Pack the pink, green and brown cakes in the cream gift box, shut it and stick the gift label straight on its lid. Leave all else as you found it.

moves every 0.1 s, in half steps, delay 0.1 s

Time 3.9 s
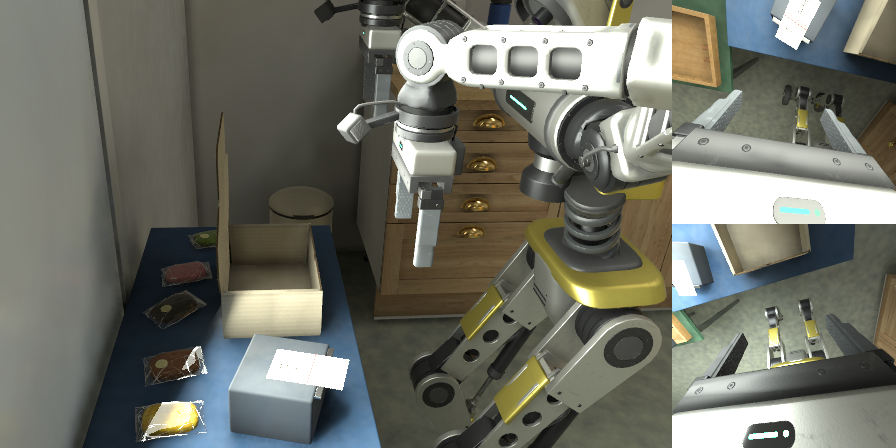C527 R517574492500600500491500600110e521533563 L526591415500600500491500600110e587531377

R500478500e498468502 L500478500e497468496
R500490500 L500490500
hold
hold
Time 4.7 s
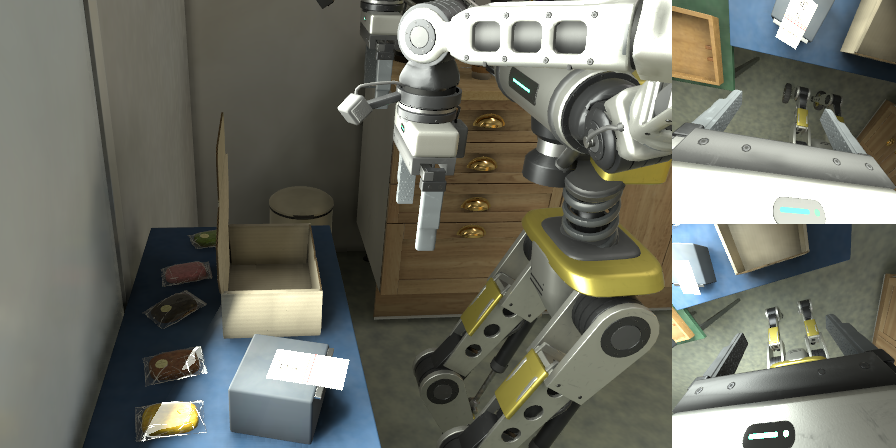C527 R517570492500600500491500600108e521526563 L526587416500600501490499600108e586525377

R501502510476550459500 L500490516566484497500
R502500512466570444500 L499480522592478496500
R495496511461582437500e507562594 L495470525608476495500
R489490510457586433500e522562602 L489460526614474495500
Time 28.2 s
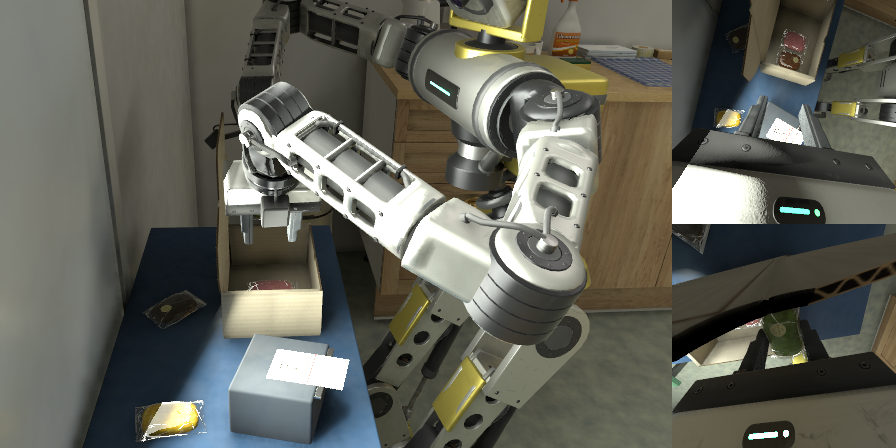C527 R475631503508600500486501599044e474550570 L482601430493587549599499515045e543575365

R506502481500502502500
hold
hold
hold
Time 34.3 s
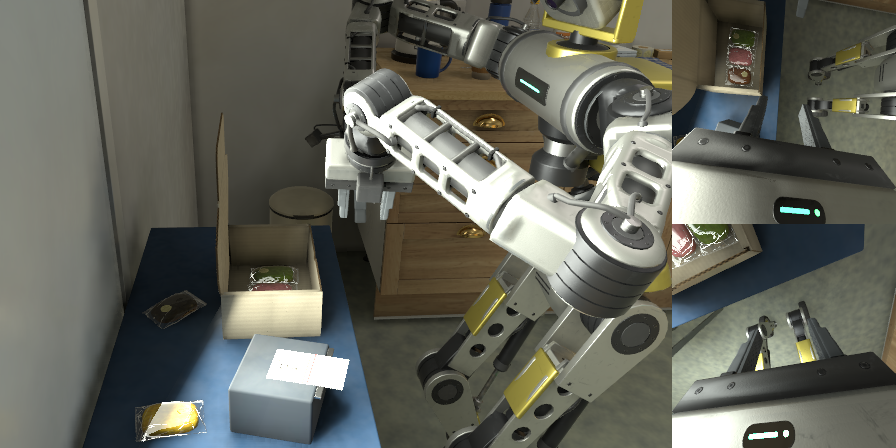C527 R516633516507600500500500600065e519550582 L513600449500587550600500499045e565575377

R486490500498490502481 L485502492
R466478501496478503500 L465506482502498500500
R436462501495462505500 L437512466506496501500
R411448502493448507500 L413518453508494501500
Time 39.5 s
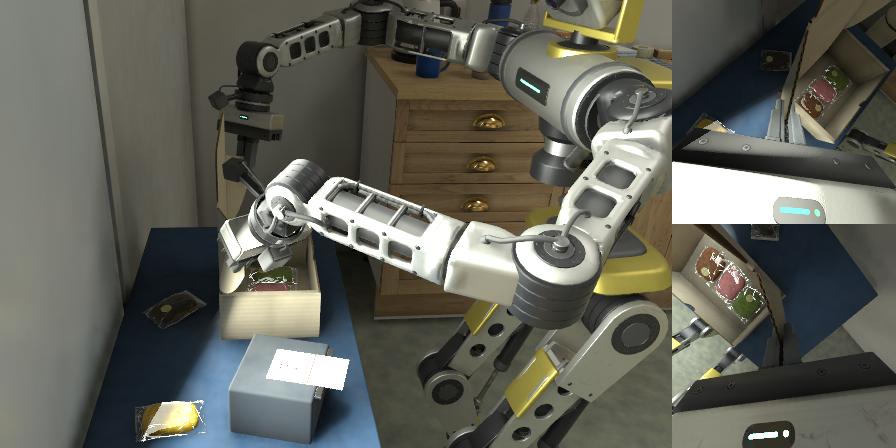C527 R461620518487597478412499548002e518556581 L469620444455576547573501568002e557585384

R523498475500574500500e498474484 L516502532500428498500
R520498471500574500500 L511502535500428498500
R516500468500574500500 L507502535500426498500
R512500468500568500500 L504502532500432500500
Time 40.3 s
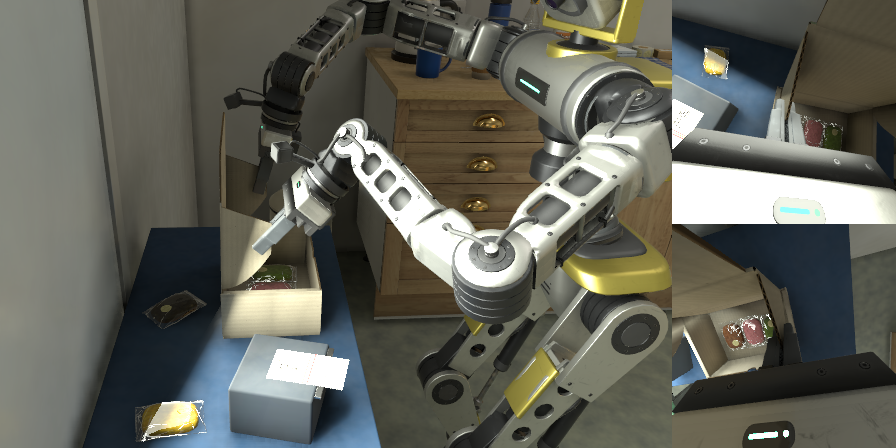C527 R469620507471596497490500600002e515548571 L474621456433573490485500599002e547595401

R525532503495502549500 L524534501494498547500
R525538507495498551500 L524538501493500549500e545542486
R521538505495498549500 L522538499490502548500e541538492
R515534504496496545500 L516536498492502543500e536534497
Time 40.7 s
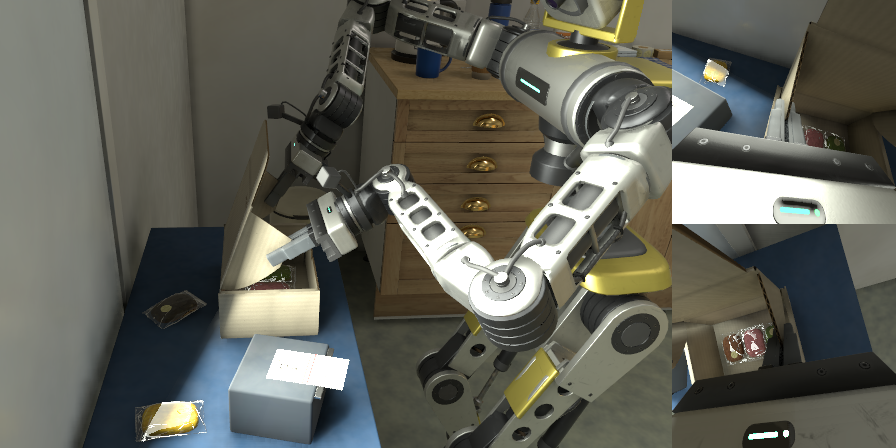C527 R474627508441580494492502600002e516549574 L479626457413546486483498598002e555604398

R511530505499494540500e491554495 L512532496491504538500
R506522503500496530500e496558499 L508526497492504527500
R504512501499498520500e499546506 L506518497494504519500
R502504500499498510500e499526506 L504510497497502508500
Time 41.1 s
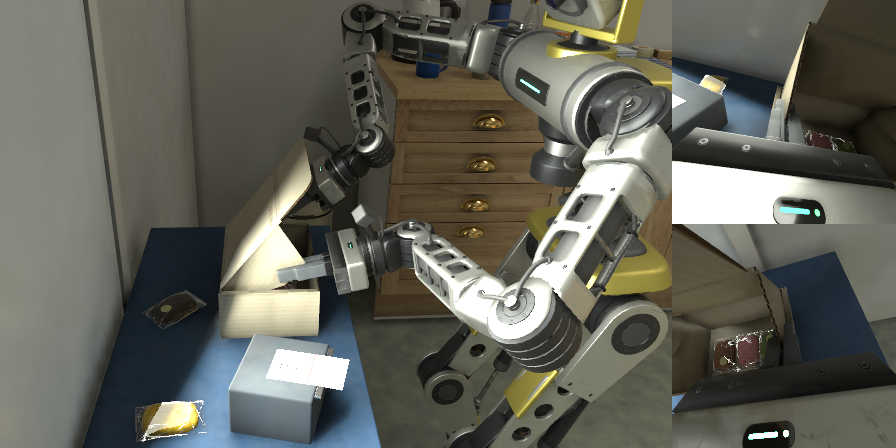C527 R477633509420560491489500599002e514560574 L482633457403519487487499599002e561610398

hold
R498500500
hold
hold
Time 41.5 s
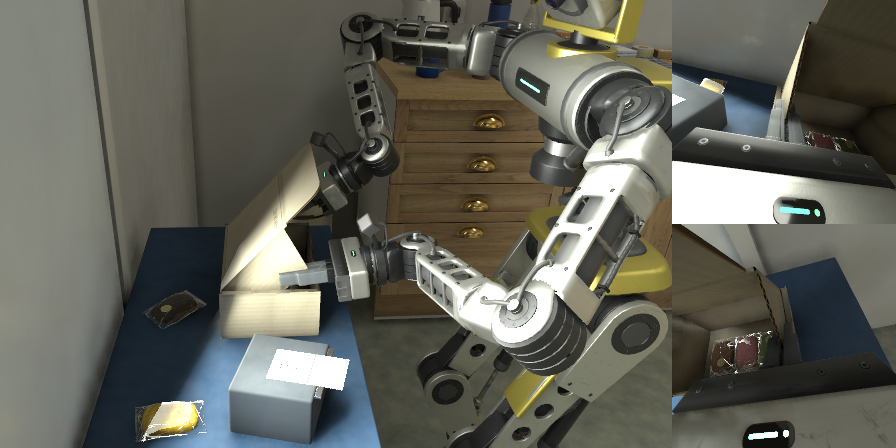C527 R477634509418556490488500599002e514564574 L483634457402515488488500599002e562610398

hold
hold
hold
R498498500
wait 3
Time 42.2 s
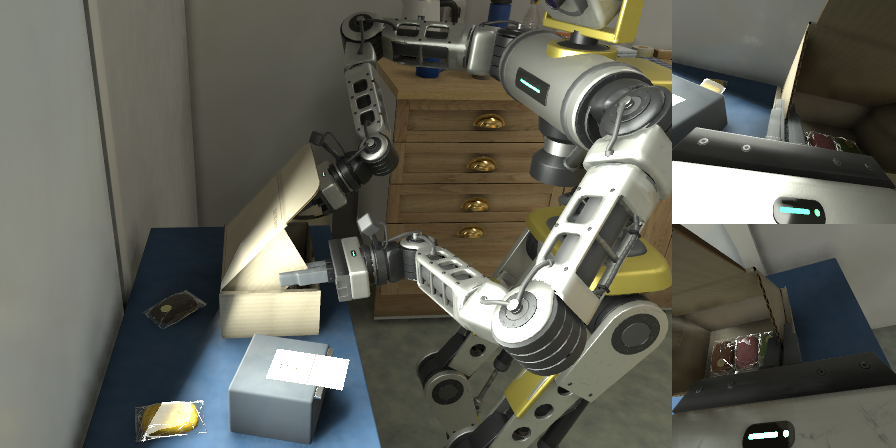C527 R477634509418556490487500599002e515563575 L483634457402515488488500599002e562610398

hold
R500500500500500500528
hold
hold
hold
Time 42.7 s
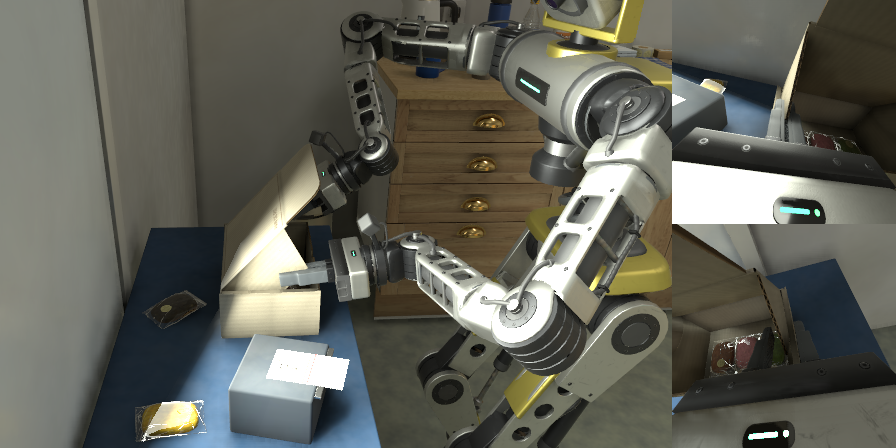C527 R477633509418556490487499599030e515563575 L483634457402515488488500599002e562610398

R502500500
R506496501
R515488504
R530470512506500497500
R535452523515498494500
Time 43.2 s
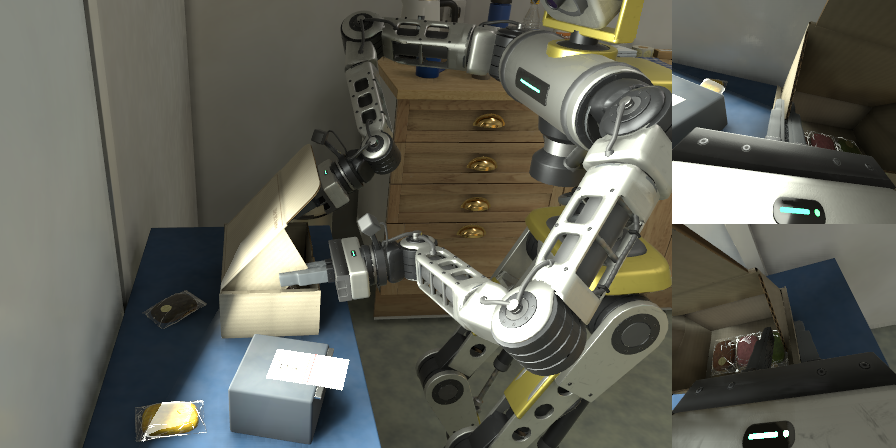C527 R478632509418556490487500599030e515563575 L483634457402514488488500599002e562610398

R524432543533496490500e515422518
R506418560550492483540
R491408568562488480540
R481404557566480479540
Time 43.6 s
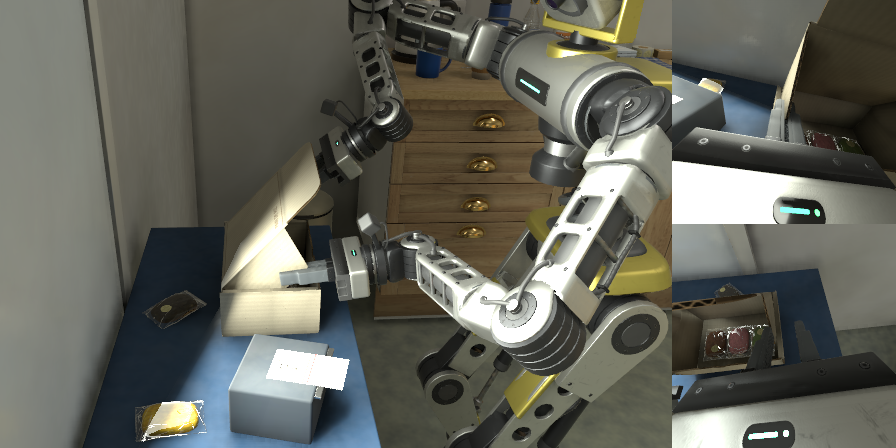C527 R483619517423563500483479596032e518548580 L483634457402514488488500599002e562610398

R475398524560466482517e541408507
R474398487552450483500e538420499
R475412451544438484500e526440486
R480432424538434483500e512458468
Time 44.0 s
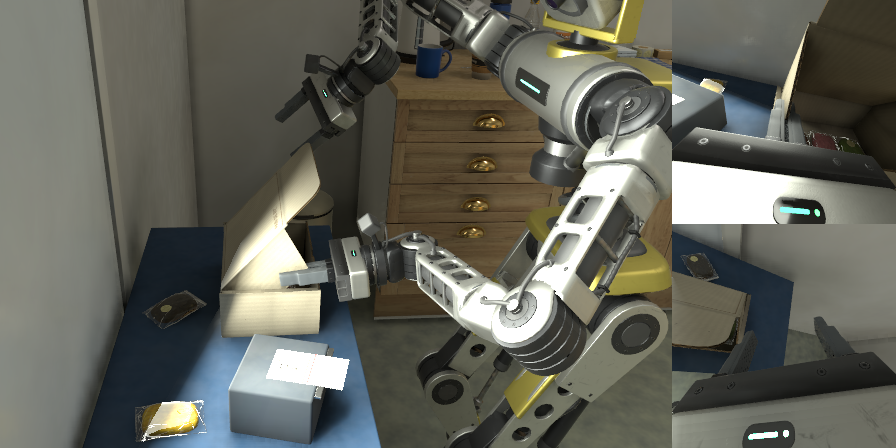C527 R479598523430571511457445572080e527529582 L483634457402514488488500599002e562610398

R488464399534434479500e492474443
R496490383533434477500e477490422
R502506377531436478500e470504411
R509516386527442478500e472514411
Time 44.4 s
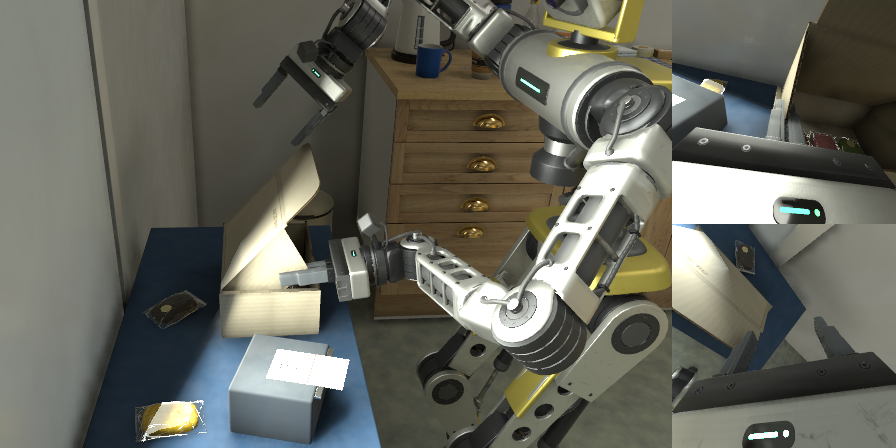C527 R476588503439579499423442527080e526523571 L483634457402514488488500599002e562610398

R521526414520456483500
R529536448515470490500
R536548479
R534562497
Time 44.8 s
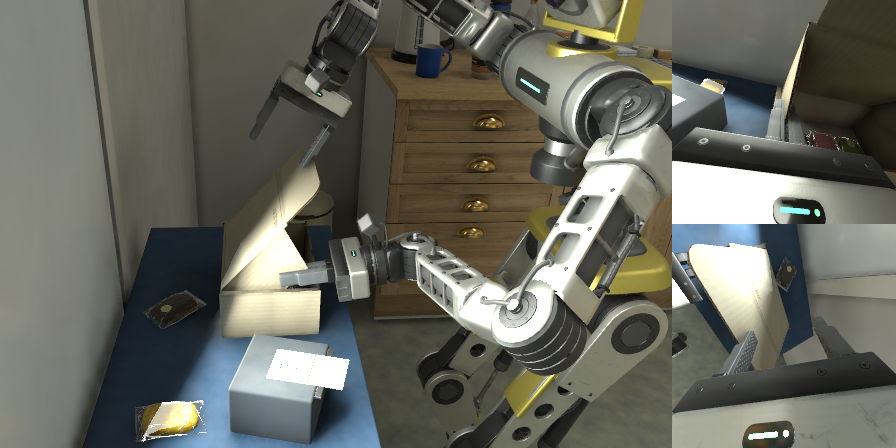C527 R480593484451587494413451491080e521526556 L483634457402514488488500599002e562610398

R521574503e489522491
R502580502e486528486 L498500500
R480576499
R465568497
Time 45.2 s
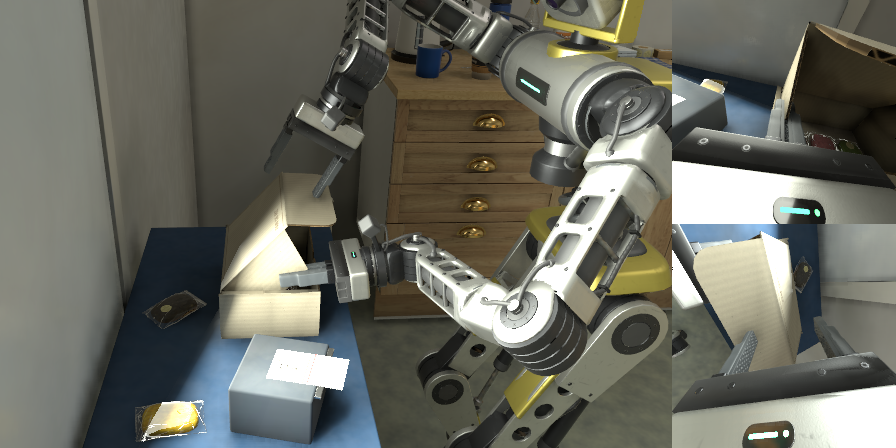C527 R485607484452587494413451489080e519530553 L483634457402514488488500599002e562610398

R459556497498500502500 L500500502500500498500
R461546497
R470532500500500502500
R478516501500500502460
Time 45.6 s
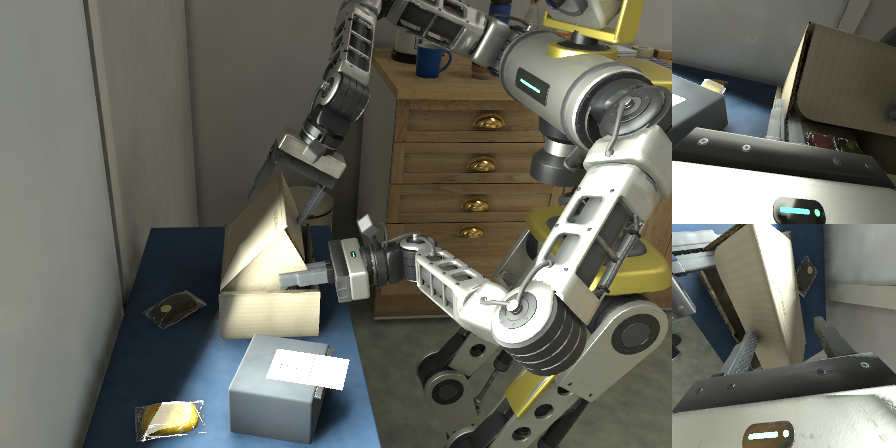C527 R478619483452587493413451488080e515538550 L482634456402514487487500599002e562610398

R490506501500500502460
R494502501500502502460
R494496501498502502480
hold
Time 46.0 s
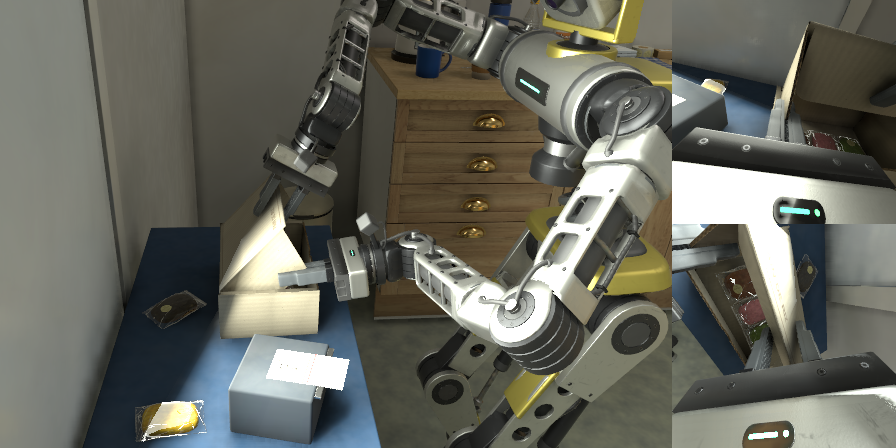C527 R475621483452587494414451488033e515540549 L482634457402515487487500599002e562610398

R500498498 L500502500
hold
hold
R500500500
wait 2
L500502500500500500528
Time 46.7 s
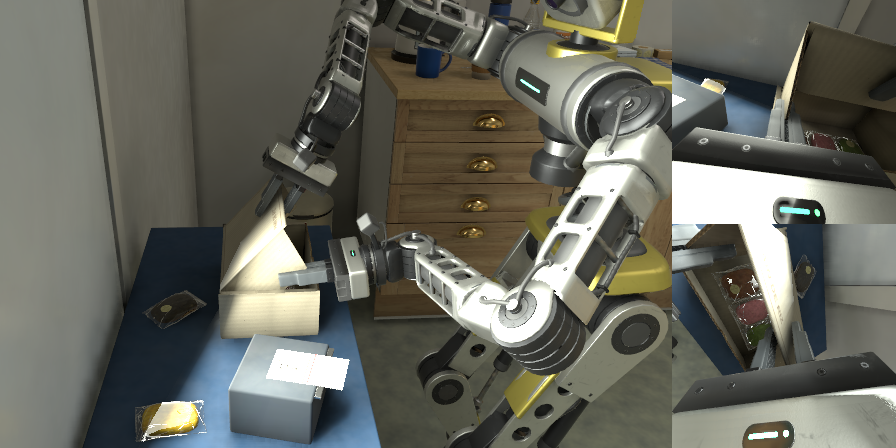C527 R475621483451587493414451489023e515540550 L482634457402515488487500599002e562610398

hold
R500500500 L500500500
hold
L502500500
L508498501
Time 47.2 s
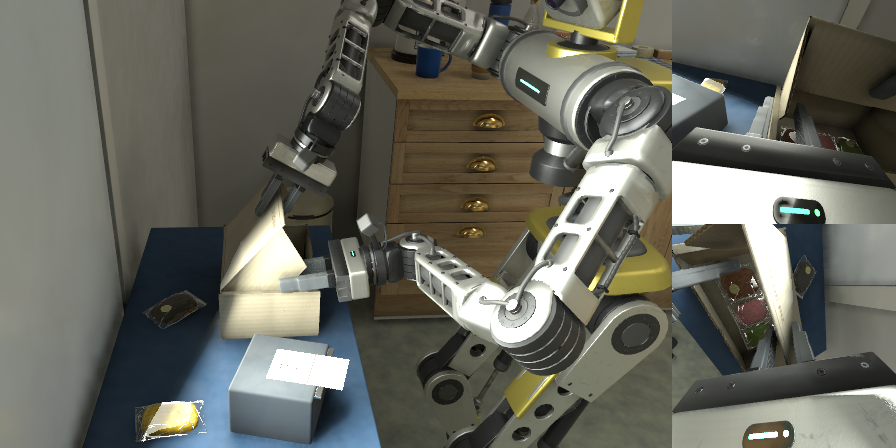C527 R475621483451587493414451489023e515540550 L482634457402515488487500599030e562610398

L518496502
R500502500500500502500 L543494502498500500500
R502504500501500504500 L562494498492502501500
R506510501499500510500 L565498473476508501500
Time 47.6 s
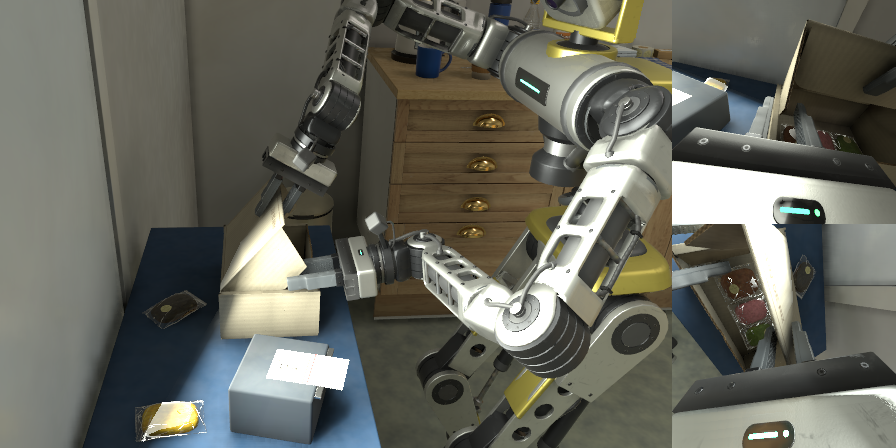C527 R475621483451587493414450489023e515540550 L487633457402515488488501599030e564611397

R510516503498498518500 L553504446454514500500e536460441
R512526502498498529500 L537512416432518501500e542436426
R514532502496500533500 L527516400418522503500e554424422
R517536504495500535500 L529516397414524504500e563422429
